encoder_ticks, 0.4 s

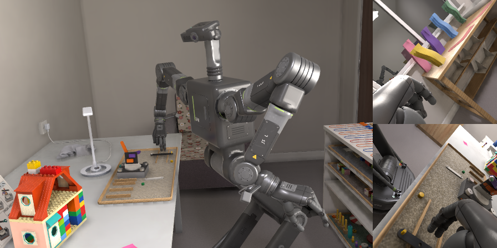R joints -3 108 -85 77 17 66 13, 60 -608 56, 0 1 -100, 41 91 1, 28, tips 15 25 124, 24 68 126, 7 69 125, -10 40 66, -22 39 60. L joints 8 119 -62 126 63 -89 158, 46 622 170, -37 25 -89, 52 -74 -42, 35, tips 15 -12 124, 15 -81 125, 7 -44 74, -10 -41 66, -22 -39 60. Torso joints 283. Base. Camera 665 1323 696, -35 -90 -24, -92 38 -7
2015,3274,1080,2929,2243,2798,2197,28,15,25,124,24,68,126,7,69,125,-10,40,66,-22,39,60,2136,3405,1341,3482,2759,1034,3843,35,15,-12,124,15,-81,125,7,-44,74,-10,-41,66,-22,-39,60,283,0,0,2048

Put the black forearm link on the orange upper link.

2017,3243,1079,2911,2245,2782,2189,29,15,25,124,24,67,126,7,69,125,-9,40,66,-21,39,60,2136,3405,1341,3482,2759,1033,3843,35,15,-12,124,15,-81,125,6,-44,73,-10,-41,65,-21,-39,60,283,0,0,2048
